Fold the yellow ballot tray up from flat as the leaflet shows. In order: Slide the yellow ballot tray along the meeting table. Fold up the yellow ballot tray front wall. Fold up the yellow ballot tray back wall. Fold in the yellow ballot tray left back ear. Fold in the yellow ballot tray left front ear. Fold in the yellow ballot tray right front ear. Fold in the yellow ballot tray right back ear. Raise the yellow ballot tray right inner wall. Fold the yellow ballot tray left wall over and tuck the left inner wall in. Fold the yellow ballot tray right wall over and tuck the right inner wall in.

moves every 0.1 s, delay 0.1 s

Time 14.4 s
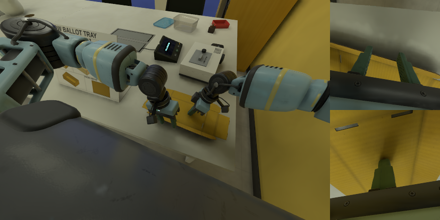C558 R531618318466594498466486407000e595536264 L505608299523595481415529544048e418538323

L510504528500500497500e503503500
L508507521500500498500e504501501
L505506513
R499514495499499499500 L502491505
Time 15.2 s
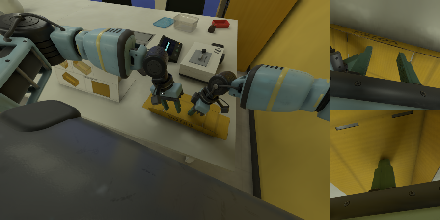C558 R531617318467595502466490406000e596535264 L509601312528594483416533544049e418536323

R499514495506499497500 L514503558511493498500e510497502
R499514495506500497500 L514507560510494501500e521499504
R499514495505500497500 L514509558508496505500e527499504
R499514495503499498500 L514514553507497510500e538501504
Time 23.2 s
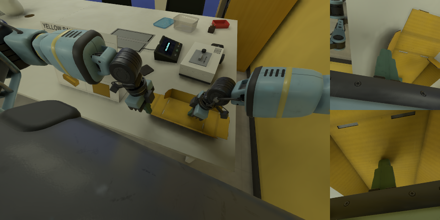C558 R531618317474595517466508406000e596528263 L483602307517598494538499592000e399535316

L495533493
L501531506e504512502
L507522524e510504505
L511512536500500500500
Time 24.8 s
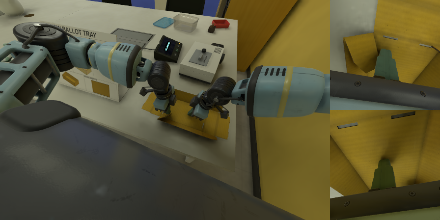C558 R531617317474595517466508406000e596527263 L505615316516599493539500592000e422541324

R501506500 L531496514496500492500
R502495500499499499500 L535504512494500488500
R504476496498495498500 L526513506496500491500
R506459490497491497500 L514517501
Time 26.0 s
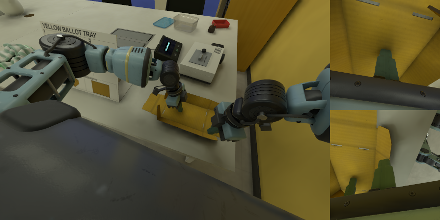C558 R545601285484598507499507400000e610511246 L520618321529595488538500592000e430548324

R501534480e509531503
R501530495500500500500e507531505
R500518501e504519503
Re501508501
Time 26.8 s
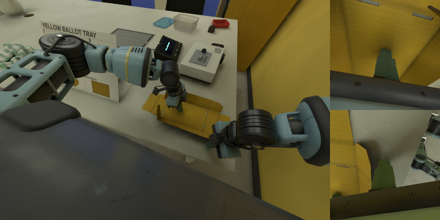C558 R545614278484598507499507400000e614522246 L520618321529595488538500592000e430547324

R520502527 L500510500
R520502532 L500511500
R515502534
R506502533e490503512
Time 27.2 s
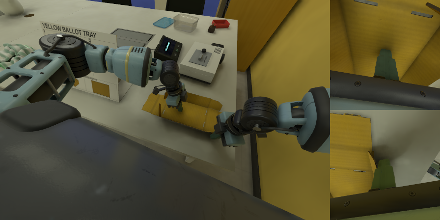C558 R552614289484598507499507400000e616523245 L520618321529595489538499592000e430548325

R498505531
R488505528
R480505523
R475501515
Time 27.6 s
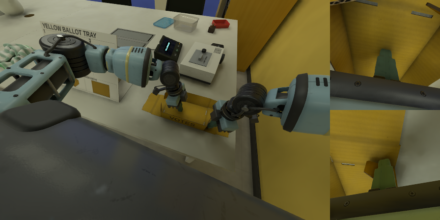C558 R549615302484598506499506400000e609526253 L520618321529595489538500592000e430548324

R474500508
R476501501
R482497497
R493484500
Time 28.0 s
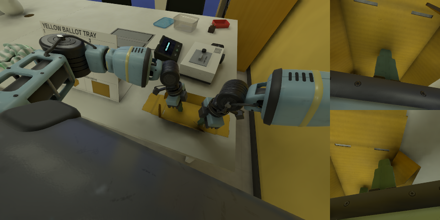C558 R539615303484599507499506400000e603526258 L521618321529595489538500592000e430548324

R504472506500501500500
R516468512501502499500
R525471517503504499500e510483487
R534479522504506499500e512488486
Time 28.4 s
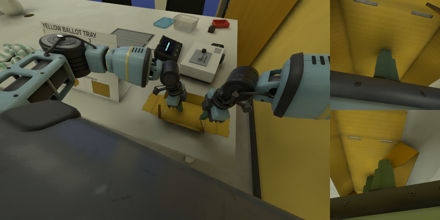C558 R543603306485599508497508400000e604521256 L521618321529595489538499592000e430548324

R541487528506508498500e512493487
R542496535506509498500
R538501540505508499500
R532505541504506499500
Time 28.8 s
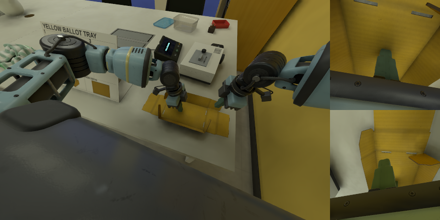C558 R559599319489598518485516402000e609518251 L520619321529595489538499592000e430548325

R527508539504504499500
R520518531
R512527522
R504533510
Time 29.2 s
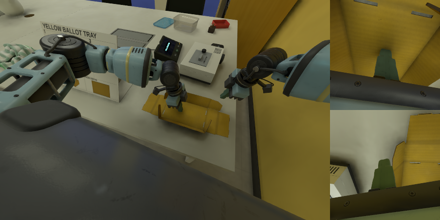C558 R570606334490597522480520404000e606528256 L520619321529595489538500592000e430548324

R499531496
R495522479500500500500
R491511467498500501500e511492490
R487505464495500502500
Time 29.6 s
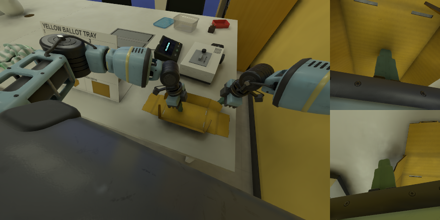C558 R569614329490597522481520404000e607531255 L520619321529595489538500592000e430548324

R486505468491500503500
R482503476490500504500
R477501483491500504500
R473501491494500502500
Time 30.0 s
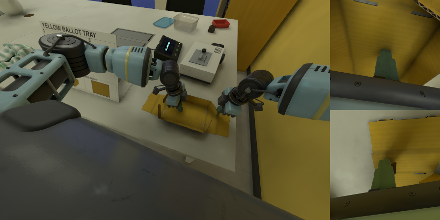C558 R562615316486598511480508402000e609528253 L520618321529595489538500592000e430547324

R472501499496500501500
R474500508
R478500515
R484501519
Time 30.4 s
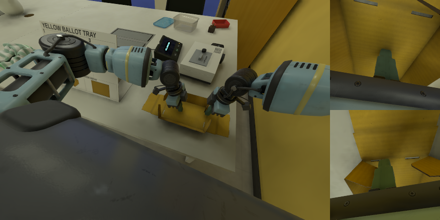C558 R550615317484599506480503402000e604529258 L520618321529595489538499592000e430547324

R489497517
R495484507
R499472497501500500510
R503469490500500499509
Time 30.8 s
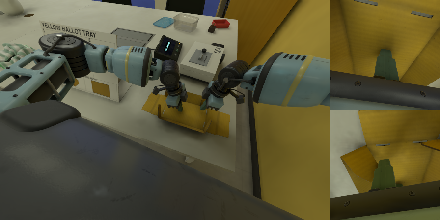C558 R546608321484599507480503402003e599527261 L520618321529595489538500592000e430547324

R509474487499501498530e509478489
R520482483499502496500e512478486 Le503501500
R530488478498504493524
R535495476497507491500
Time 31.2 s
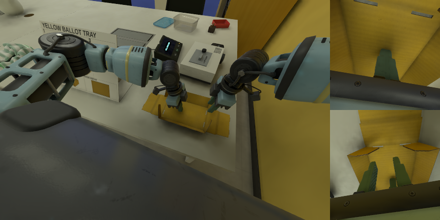C558 R552600314489599506478504403039e603520256 L521618321529595489538500592000e430547324

R538503477496511490500
R545512479496516489500
R548520481497518489500
R542528484499512493500
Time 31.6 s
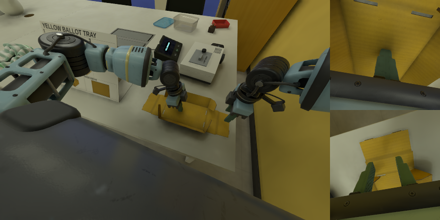C558 R570602305505600502460504409042e609515250 L520618321529595489538499592000e430547325

R532533488500505497503
R518532493
R507527498e506520500
R502518501e503518502
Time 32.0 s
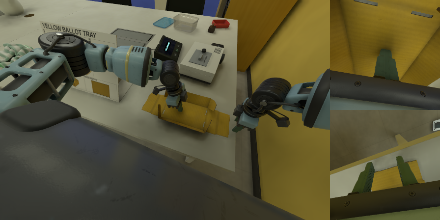C558 R581617300510600501453505412045e615523246 L520619321529595489538499592000e430547325

R501510501
hold
R501505501
hold
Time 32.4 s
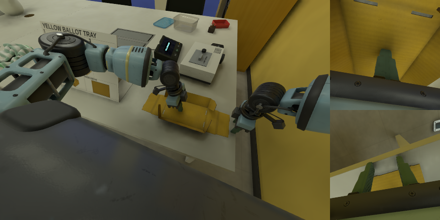C558 R581618300510600501453505412045e615524246 L521618321529595489538499592000e430547325

hold
R501491507500498499500
R502482512500496499500
R503492511
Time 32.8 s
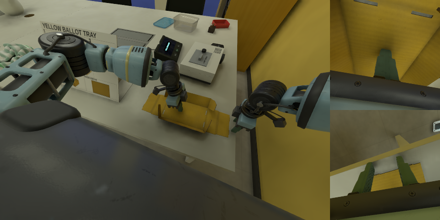C558 R581615302510600501455505411045e615524246 L520618321529595489538499592000e430547324

R504511505500498500500
R503517501
R501511501
R500505501
